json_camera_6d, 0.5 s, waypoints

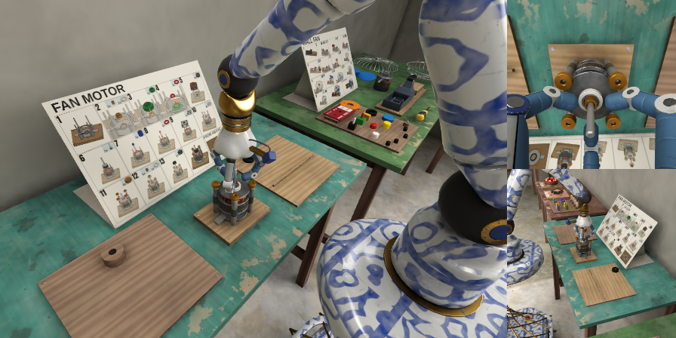R -46 29 661, -7 79 61, -94 16 -31, 35, tips 0 -26 133, 22 13 133, -22 12 132. Base. Camera 542, 8 -78 -62
{"arm": {"position": [-0.046, 0.029, 0.661], "rotation": [0.340, 0.599, -0.725, -0.937, 0.156, -0.311], "gripper": 0.035, "thumb": [0.000, -0.026, 0.133], "index": [0.022, 0.013, 0.133], "middle": [-0.022, 0.012, 0.132]}, "base": [0.000, 0.000, 0.000]}

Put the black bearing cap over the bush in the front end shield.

{"arm": {"position": [-0.036, -0.027, 0.660], "rotation": [0.339, 0.605, -0.720, -0.937, 0.154, -0.312], "gripper": 0.034, "thumb": [0.000, -0.026, 0.132], "index": [0.022, 0.013, 0.133], "middle": [-0.022, 0.012, 0.132]}, "base": [0.000, 0.000, 0.001]}
